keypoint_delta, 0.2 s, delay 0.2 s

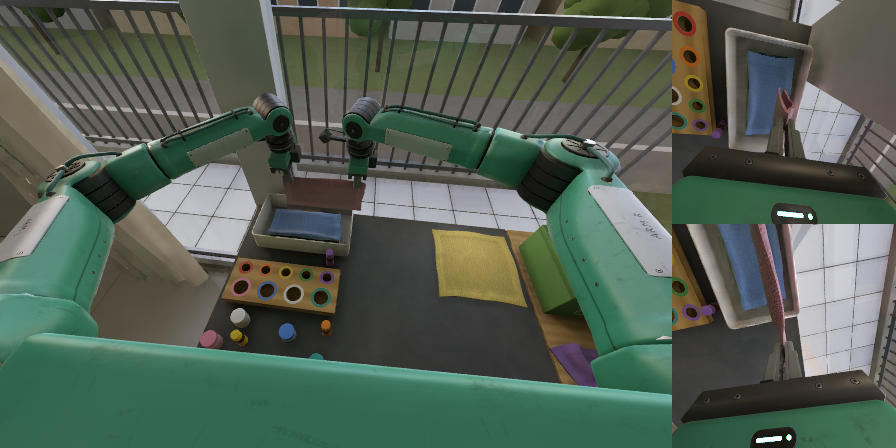R 63 495 537, 2 99 12, 13 -12 98, 4. L -137 497 561, 3 99 12, 14 -12 98, 4. Base. Head 5 52. Camera 722, 0 79 61, 100 0 0

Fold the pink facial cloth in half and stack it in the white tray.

R449512534500499508499500499 L449512535499501498500500507 B500500500
